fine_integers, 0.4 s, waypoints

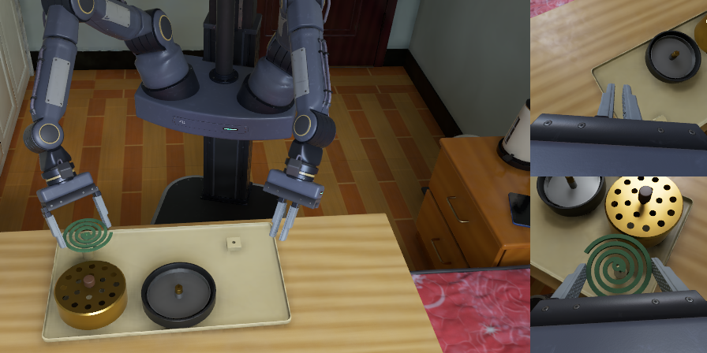R 666 -174 837, 42 46 -78, 74 -68 0, 94. L 661 246 920, 58 -18 -80, -30 -95 0, 11. Base. Camera 1510 274 1798, -76 -6 -65, -14 99 7
66627,-17372,83725,-25094,-11004,-8786,9396,66141,24637,92023,28565,-4474,9593,1104,0,0,0

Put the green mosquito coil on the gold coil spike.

71339,-3469,84681,-25088,-11019,-8770,9182,66171,24682,91977,28570,-4473,9587,1104,-8,2,-1
